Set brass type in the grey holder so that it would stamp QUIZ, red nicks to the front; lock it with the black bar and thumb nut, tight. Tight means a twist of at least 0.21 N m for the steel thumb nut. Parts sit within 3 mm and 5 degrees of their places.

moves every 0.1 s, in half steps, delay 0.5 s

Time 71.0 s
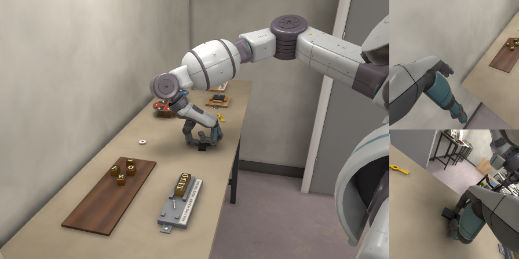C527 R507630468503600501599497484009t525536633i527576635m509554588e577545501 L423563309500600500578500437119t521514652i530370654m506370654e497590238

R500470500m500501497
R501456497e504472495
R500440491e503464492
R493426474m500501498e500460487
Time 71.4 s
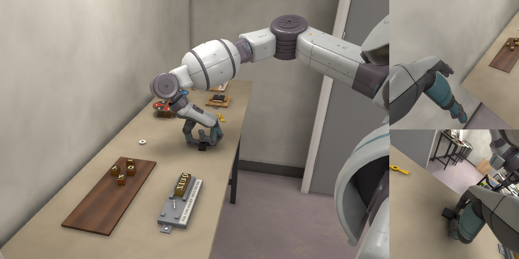C527 R507629468503600501599497484008t525536633i526576635m509554583e578544501 L423563310500600500578500437119t521514652i530370654m506370654e497590238

R487422450e488460477
R483428425502502499500e473464467
R478436407500504500500e462468459
R477454397500506500500e457472453
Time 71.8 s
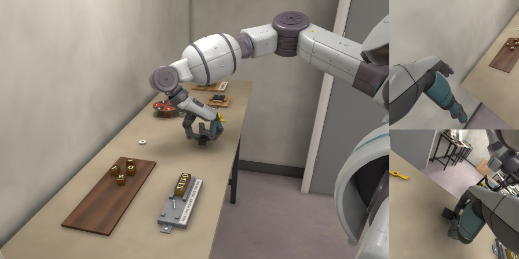C527 R507622468503600501599497484009t525536633i526576635m509555580e578542501 L423563310500600500578500437119t521514652i530370654m506370654e497590238

R474466391e452478448
R472478388499504498500e449490446
R472486386497504499500e447494442
R472494386498506501500e449496441
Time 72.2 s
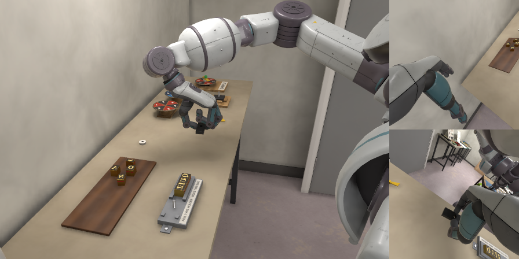C527 R504607456503600501598497483009t525536633i526576635m509556578e576534497 L423563310500600500578500437119t521514652i530370654m506370654e498589238

R473500385498506501500e448500439
R474510387498506501500e446506436
R472520388
R474532391500504500500e443558448
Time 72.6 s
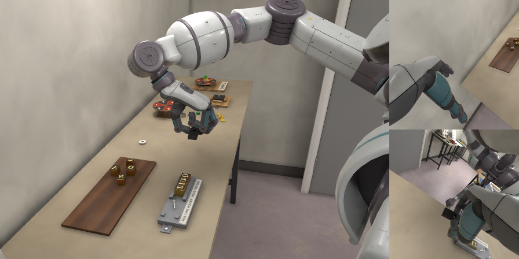C527 R499601434503600501598497480009t525536633i526576635m509556578e566529487 L423563309500600500578500437119t521514652i530370654m506370654e498589238

R474542396500504500500e443598460
R479554414498504501500e450616470
R482564437498504501500e464594474
R489560463e481566485
